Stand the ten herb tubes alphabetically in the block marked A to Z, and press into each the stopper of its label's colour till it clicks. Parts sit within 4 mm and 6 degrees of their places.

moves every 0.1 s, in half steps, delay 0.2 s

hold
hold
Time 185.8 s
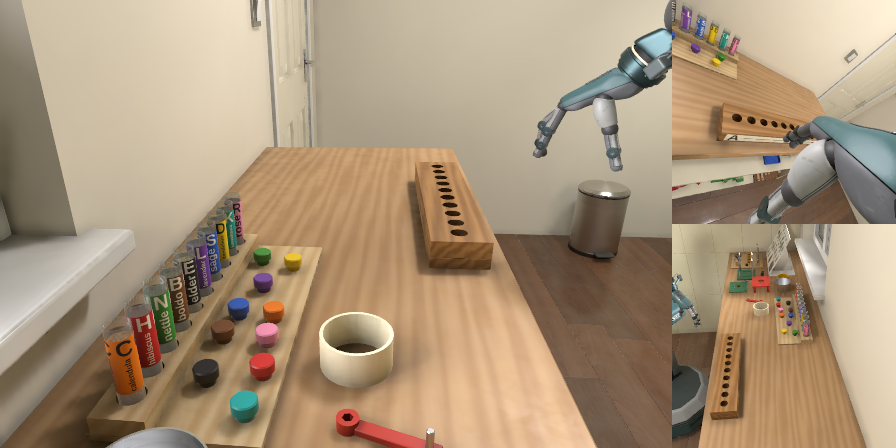C523 R593554440499600499432500573096t515488623i524605624m506606625e674476361

Ri501500500
Ri502500500m501500500
Rm502500500
Rm502500500
hold
Ri501500500
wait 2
B503500505
B512500519
B524501537
R496502501 B535502553
B541502562
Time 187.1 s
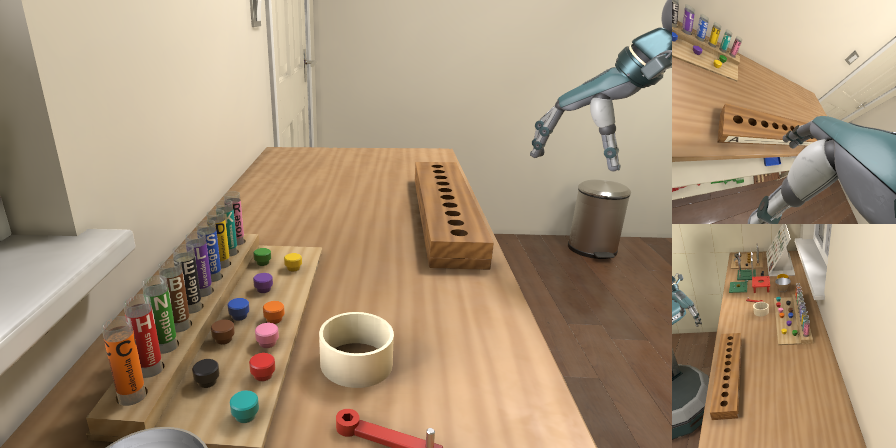C523 R589554439499600499430500571096t515488623i524605624m506606625e671476364

B543502565
B541502563
B536502555
B527501540
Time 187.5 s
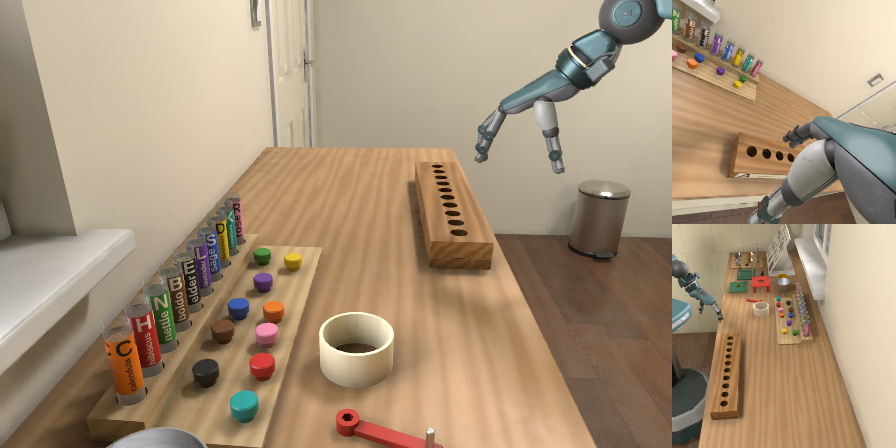C523 R563554435500600499418500557096t515488623i524605624m506606625e658476376

B515501522
hold
R504498501
hold
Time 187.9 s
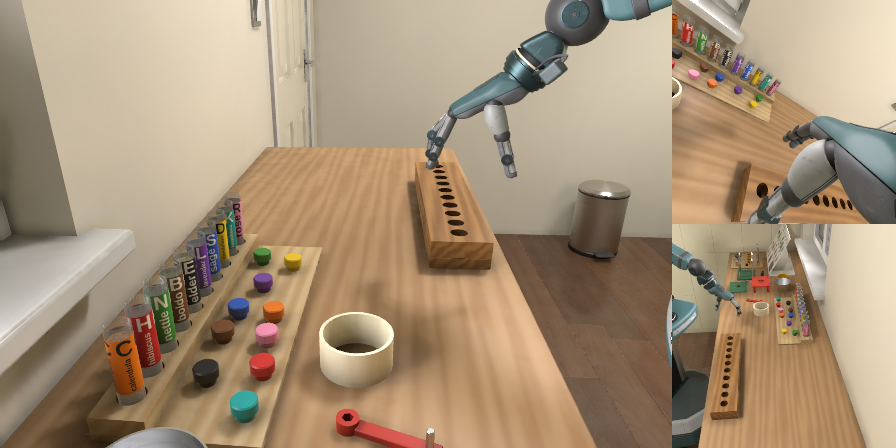C523 R549554430500600499412500548096t515488623i524605624m506606625e651476380

hold
hold
hold
R500498500
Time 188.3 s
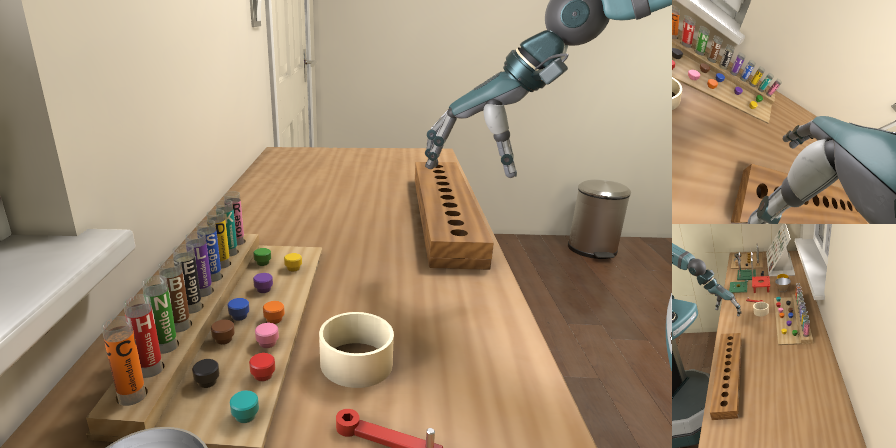C523 R549554430500600499413500548096t515488623i524605624m506606625e651476380

R500488500e500488500
R500476500e500474500
R500464500e500462500
R500456500e500458500
R500444500e502456499
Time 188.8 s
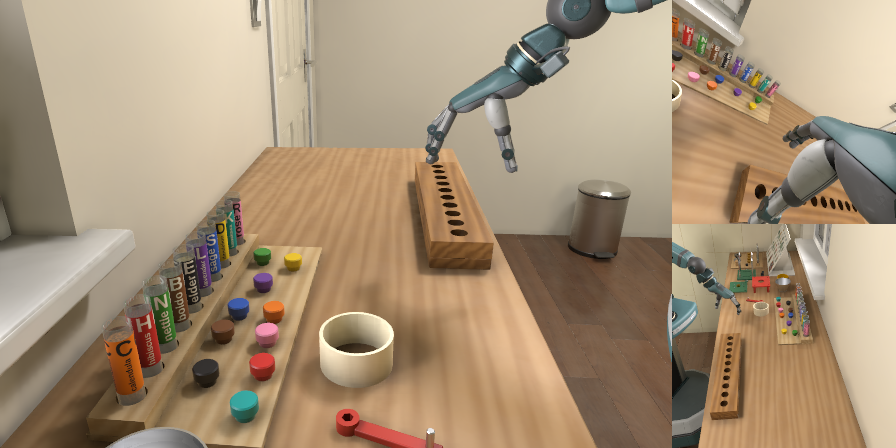C523 R549550430500600499412500548096t515488623i524605624m506606625e651472380

R500448500e502458499
R500454500e500458500
R500458500e500458500
R500458500e500458500
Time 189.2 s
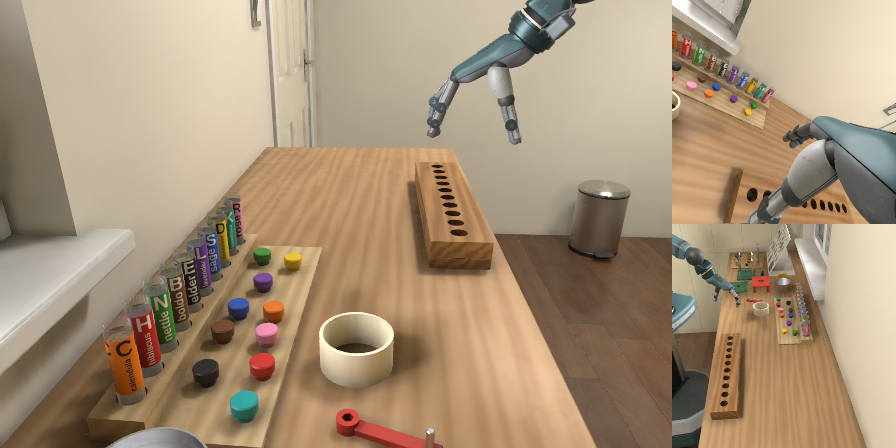C523 R549538430500600499412500548096t515488623i524605624m506606625e652462380

R500460500e500458500
R500460500e500458500
R500460500e500458500
R500460500e500458500
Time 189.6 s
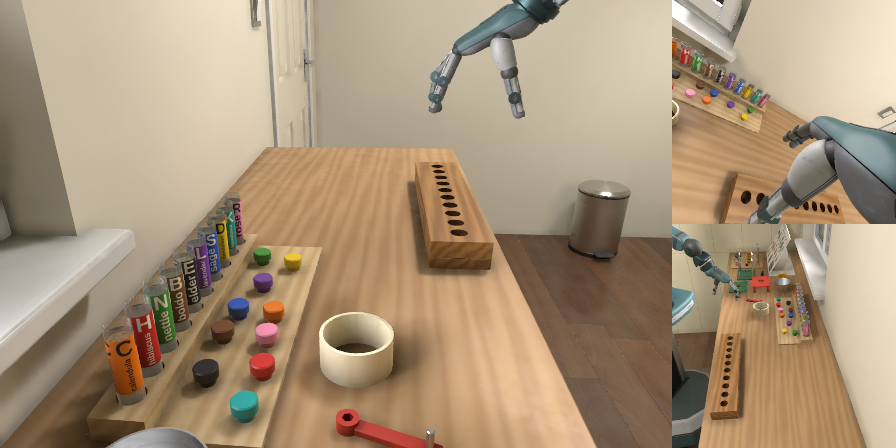C523 R549531430500600499412500548096t515488623i524605624m506606625e652453380

R500458500e500458500
R500460502e500458500
R500458502e500458500
R500458500e500458500
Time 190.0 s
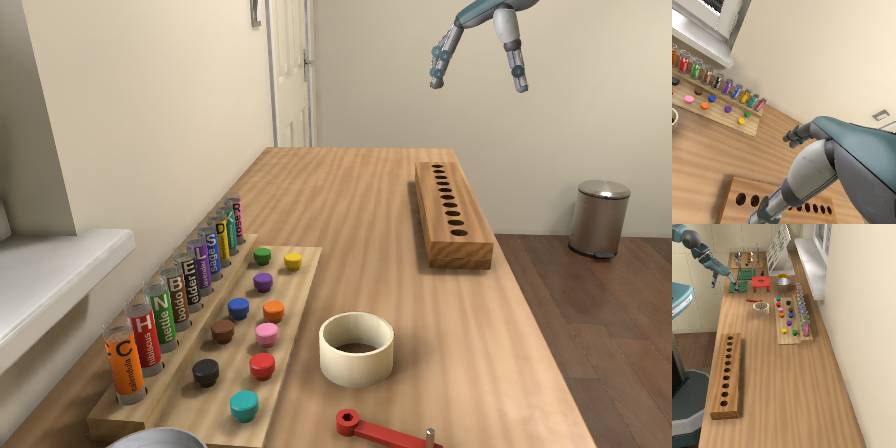C523 R549521430500600499412500548096t515488623i524605624m506606625e652444380

R500460500e500458500
R500470500e498458501
R500482500e498468501
hold
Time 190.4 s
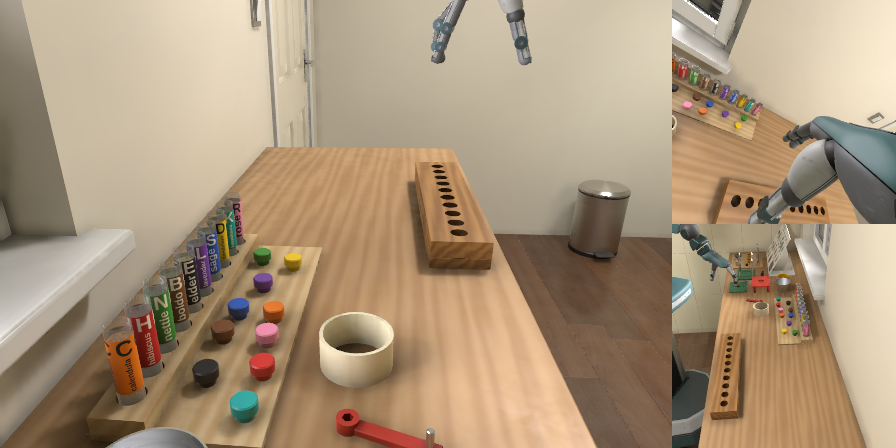C523 R549513430500600499412500548096t515488623i524605624m506606625e652435380

R500498500
hold
hold
hold
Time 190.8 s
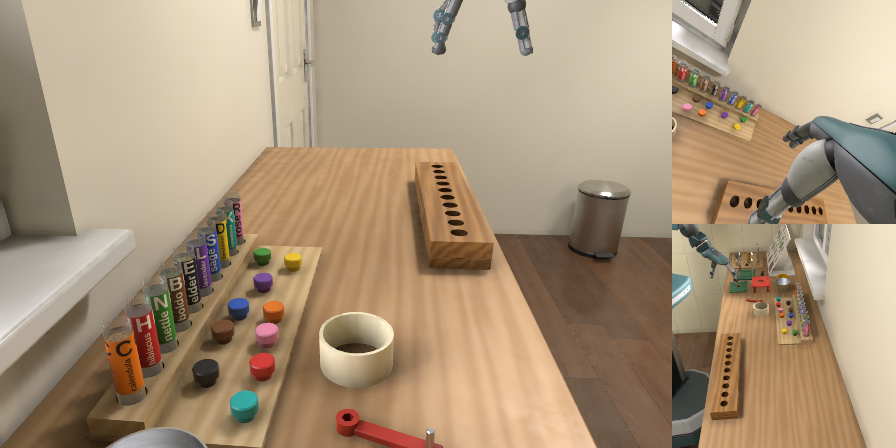C523 R549512430500600499412500548096t515488623i524605624m506606625e651434380

R482498500500498500500t500508501i500489501m500492500
R457500498500494500500t500511501i500485501m500488500
R427510495500490500500t500514501i500487500m500488500
R405520491500486500500t500512500i500489500m500488500
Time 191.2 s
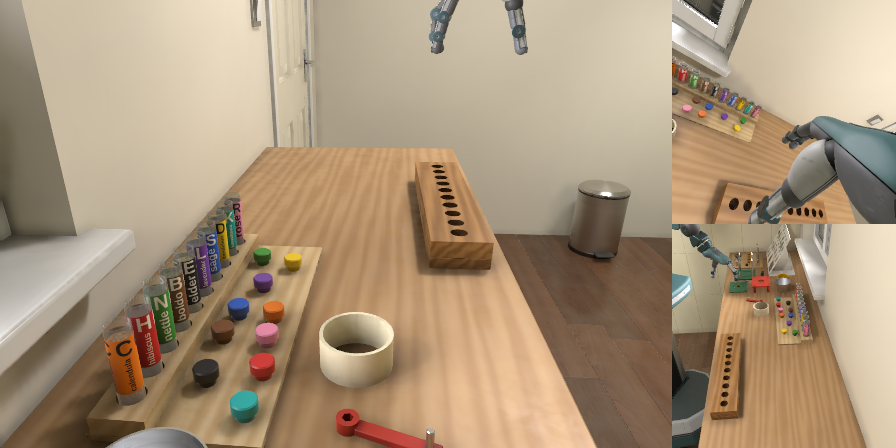C523 R543512430500600499411500546082t515497624i524592626m506597625e648433382

R397530485500484500500t500512500i500488500m500488500
R394540478500484502500t500512500i500488500m500488500
R397546473501486502500t500512500i500489500m500488500
R398550469501486502500t500510500i500495500m500490500
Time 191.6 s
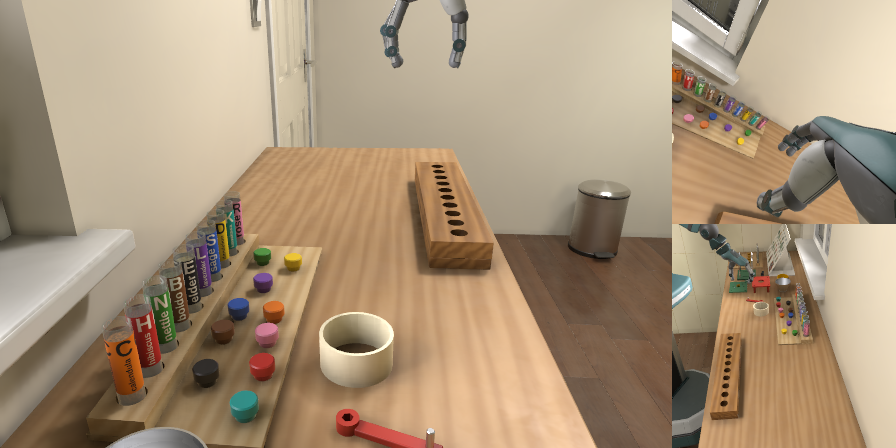C523 R522519427501600499407501536053t515512625i524578625m506582625e629432391

R402552464500486502500t500503500i500497500m500495500
R405556460500486502500t500502500m500497500
R407558459501486502500t500502500i500497500
R410558455501486502500t501510498i499494499m500494498
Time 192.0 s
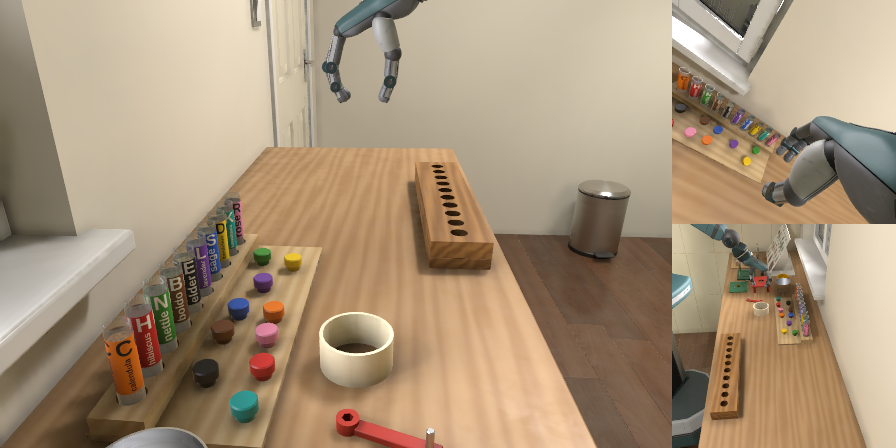C523 R504529421501600499404501527041t515518625i524574625m506575625e609437396

R411558452500486502500t500504499i500498499m500497499
R411558450500488502500t500499500i500502500m500501500
R414558446500488502500
R415558444500488502500
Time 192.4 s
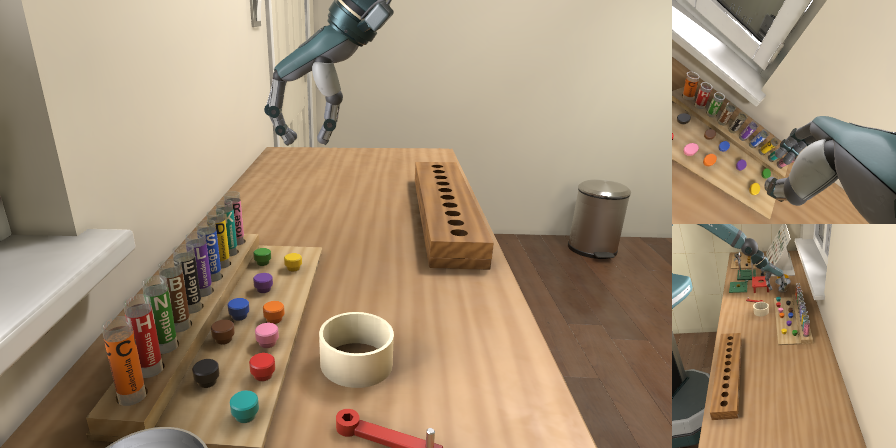C523 R483543410501600500401501517034t515522624i524572625m506572625e590446396

R418556441500488502500
R419554437500488502500
R420550433500488502500
R422546432500488502500
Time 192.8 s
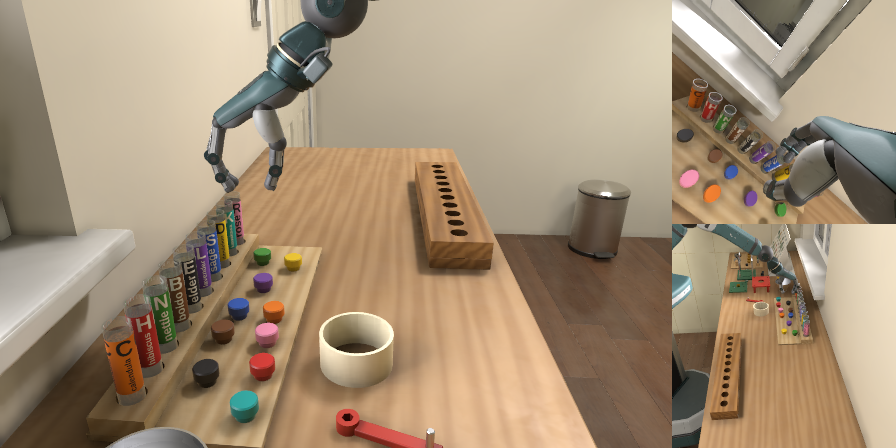C523 R465555397501600500400501508037t515521624i524573625m506573625e574459394

R431538436501488502500
R441530445500490502500
R459520457499494504500
R474510471499496504500
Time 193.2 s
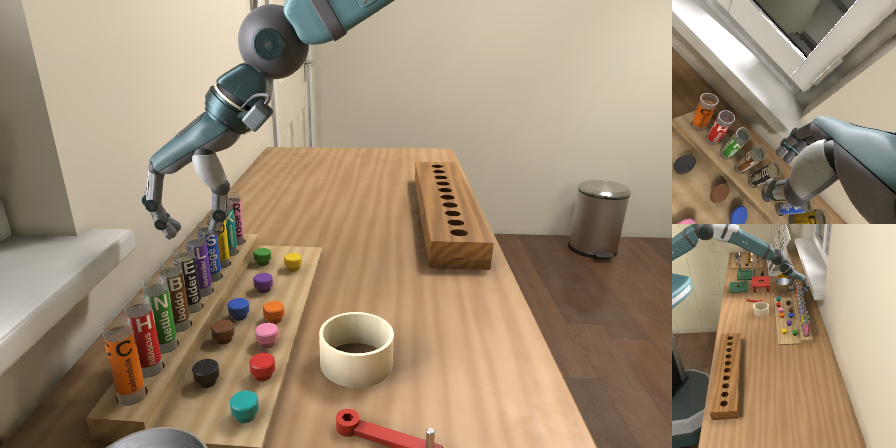C523 R452562385501600500400501500037t515521624i524573625m506573625e563474389

R487502485500498502500
hold
hold
hold
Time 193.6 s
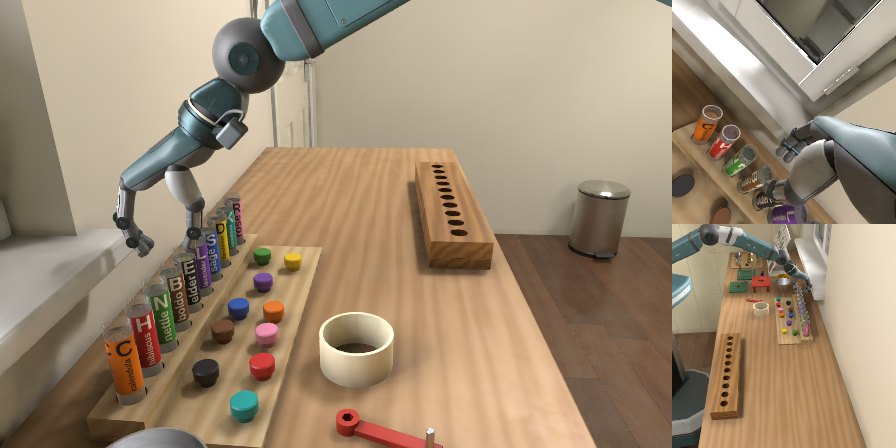C523 R449563382500600500400500499037t515521624i524573625m506573625e560478387

R500516500
R500532500t500504500i500496500m500496500
R500542500
R500540500t500504500i500496500m500496500
R502532500t500504500i500496500m500496500
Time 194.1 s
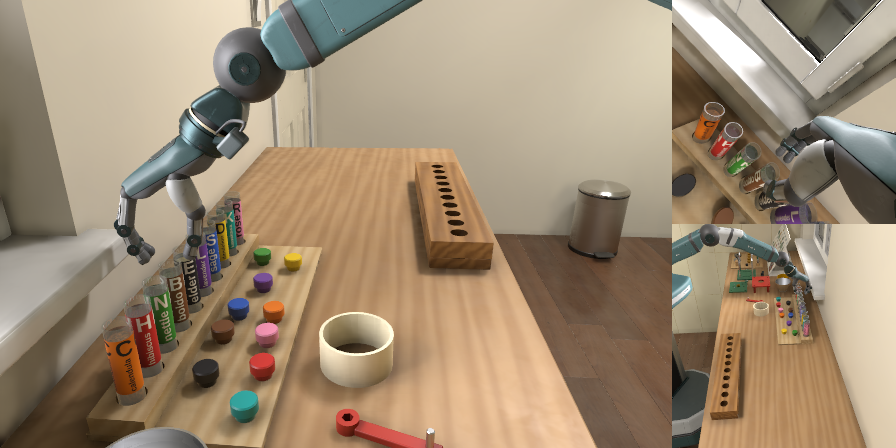C523 R449569382500600500400500499031t515524624i524570625m506570625e559481387

R500520500i500496500m500496500
R500510500t500503500i500496500m500496500
Rt500503500i500496500m500496500
Rt500499500i500495500m500496500
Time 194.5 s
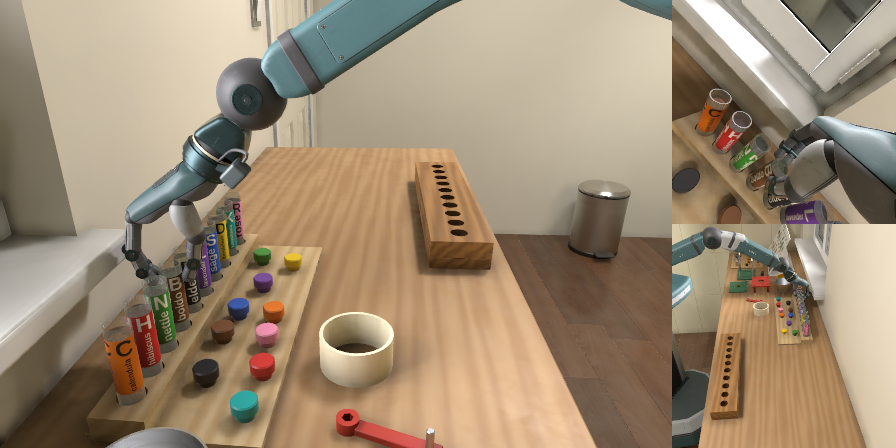C523 R449574382500600500400500499024t516527624i524566625m506566625e558483387

Rt500503500i500499500m500499500
R500498500t501511497i499497498m500497498
R500486500t501520494i499494497m500495497
R500472500t501519494i499492497m500493497
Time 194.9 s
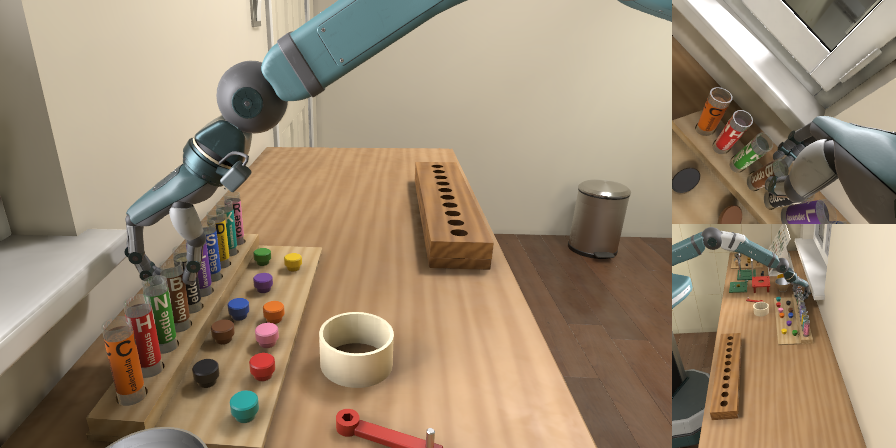C523 R449574382500600500400500499022t515527625i524564626m506564625e558483387

R502452500i499490498m500491497
R505440503
R532448514500502500500
R560462525500504500500i498491497
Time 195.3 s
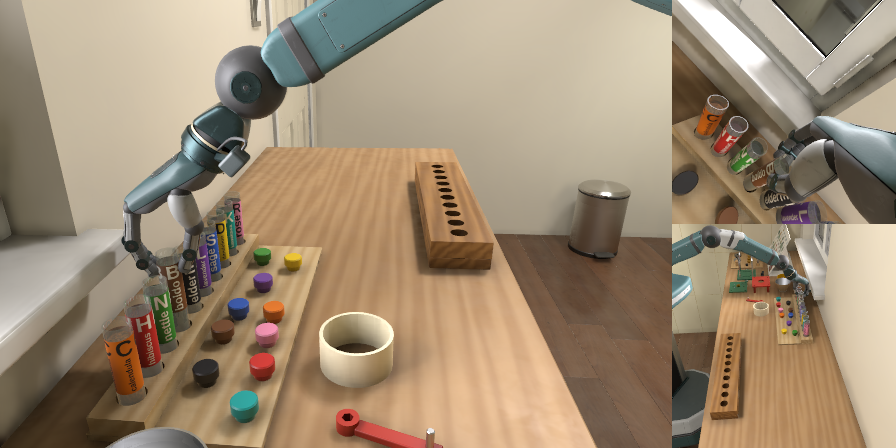C523 R449566382500600500400500499019t515530624i524564625m506564625e560479387

R585476539500506500500
R595486550500508498500
R600494555500510498500
R599496559500512498500
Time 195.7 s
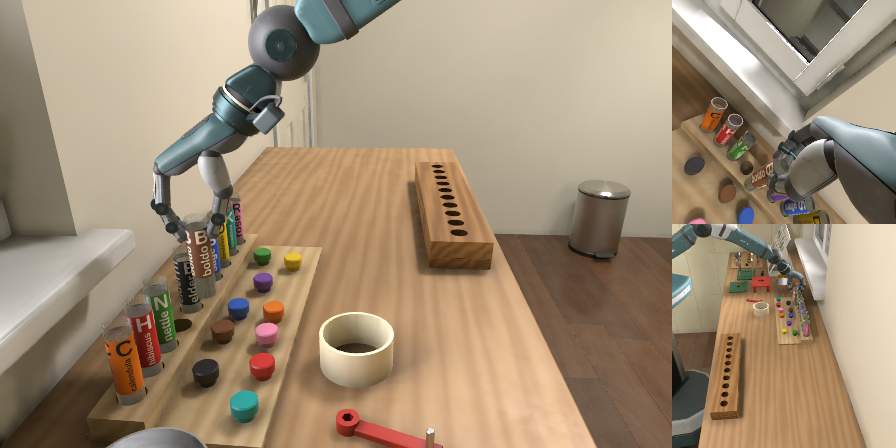C523 R466559390499600500400499503019t515529624i524563625m506564625e571462390

R598496561500512498500
R598498563500514498500
R597500565500514498500
R595500566500516498500
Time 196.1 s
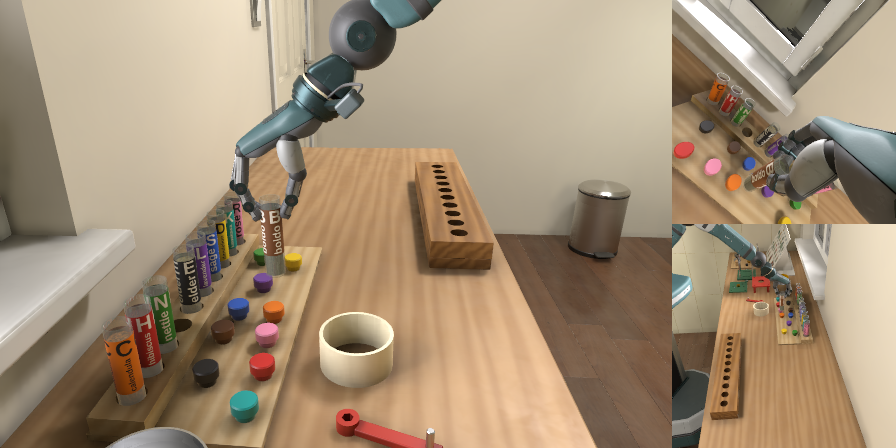C523 R484558401499600500401499511019t515529624i524563625m506564625e584450394

R595500566500516498500
R597500567500518498500
R597500567500518498500
R596500569500520498500
